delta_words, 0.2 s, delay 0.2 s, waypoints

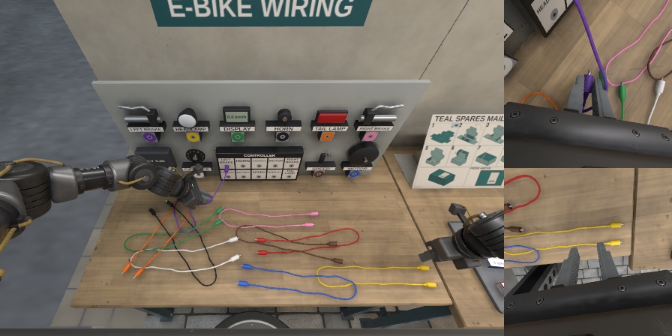R 490 640 198, -1 99 10, 99 0 10, 28. L -162 726 435, 48 84 24, 42 2 -91, 14. Base. Head 0 52. Camera 1595, 0 78 62, 100 0 0

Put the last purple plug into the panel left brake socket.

R up 1 cw 1 L left 60 up 50 near 60 tipnear 5 ccw 20 tipleft 8 close 14 B500500500
